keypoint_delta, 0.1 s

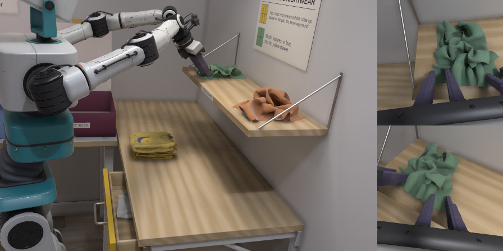R 102 339 1496, 55 75 38, 56 0 -83, 27. L 78 338 1627, 55 81 20, 34 0 -94, 25. Base. Camera 1504, 3 36 93, 100 -9 0

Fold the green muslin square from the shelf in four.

R501501501501500500501500500 L502502501500500500500500500 B500500500
